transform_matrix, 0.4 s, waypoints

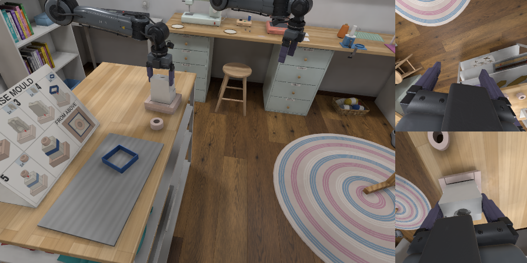R 193 -131 986, 0 0 -100, -92 -40 0, 88. L 577 290 1091, 0 0 -100, 0 -100 0, 94. Base. Camera 902 -793 1526, -45 61 -66, 78 63 5
right matrix: 0.403 -0.915 0.001 0.193 -0.915 -0.403 -0.001 -0.131 0.001 -0.001 -1.000 0.986; gripper: 0.088
left matrix: 1.000 0.000 0.000 0.577 0.000 -1.000 0.000 0.290 0.000 0.000 -1.000 1.091; gripper: 0.094
base: 0.000 0.000 0.000

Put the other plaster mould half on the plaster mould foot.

right matrix: 0.404 -0.915 0.001 0.192 -0.915 -0.404 -0.001 -0.130 0.001 -0.001 -1.000 0.968; gripper: 0.078
left matrix: 1.000 0.000 0.000 0.577 0.000 -1.000 0.000 0.289 0.000 0.000 -1.000 1.091
